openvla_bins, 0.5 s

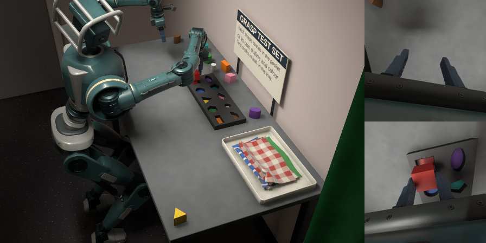R 62 -236 2044, -3 76 65, 93 -21 29, 39. L -101 -446 2190, 15 71 69, 17 67 -72, 66. Base. Camera 1247, 0 -75 -66

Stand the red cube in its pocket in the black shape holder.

128 132 135 128 128 128 0 128 128 128 128 128 128 152 128 128 128
